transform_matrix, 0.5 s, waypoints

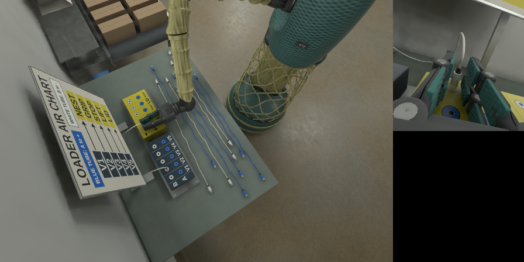R 890 -514 910, 84 -54 0, -54 -84 1, 21. Base. Camera 1116 -165 1809, -32 -12 -94, -45 89 4
matrix: 0.009 -0.540 0.842 0.890 0.007 -0.842 -0.540 -0.514 1.000 0.011 -0.004 0.910; gripper: 0.021
base: 0.000 0.000 0.000

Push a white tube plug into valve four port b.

matrix: 0.010 -0.539 0.842 0.861 0.006 -0.842 -0.540 -0.496 1.000 0.011 -0.005 0.926
base: -0.001 0.000 0.000
